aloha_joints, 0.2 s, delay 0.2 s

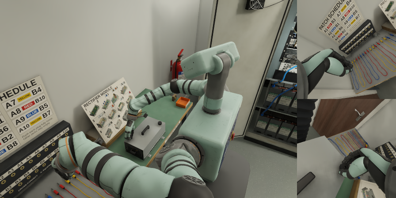R joints 62 37 -75 78 119 -58 -40, 456 -46 120, 1 -1 -100, -9 100 -1, 18, tips 13 24 104, 20 54 105, 5 56 105. L joints 49 145 -47 129 131 -51 35, 300 442 463, 0 0 -100, -99 -17 0, 0, tips 13 -36 104, 20 -42 105, 5 -41 105. Torso joints 414. Base. Camera -121 598 995, 46 -68 -57, -85 -53 -4
[0.848, 2.530, -0.823, 2.243, 2.288, -0.882, 0.612, 0.00, 0.013, -0.036, 0.104, 0.020, -0.042, 0.105, 0.005, -0.041, 0.105, 1.085, 0.640, -1.313, 1.365, 2.077, -1.008, -0.705, 0.22, 0.013, 0.024, 0.104, 0.020, 0.054, 0.105, 0.005, 0.056, 0.105, 0.414, 0.000, 0.000, 0.000]

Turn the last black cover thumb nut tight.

[0.845, 2.529, -0.822, 2.247, 2.281, -0.877, 0.616, 0.00, 0.014, -0.039, 0.102, 0.020, -0.040, 0.105, 0.006, -0.040, 0.105, 1.030, 0.726, -1.351, 1.679, 1.179, -0.827, 0.587, 0.04, 0.015, 0.049, 0.093, 0.018, 0.041, 0.101, 0.005, 0.042, 0.099, 0.415, 0.000, 0.000, 0.000]
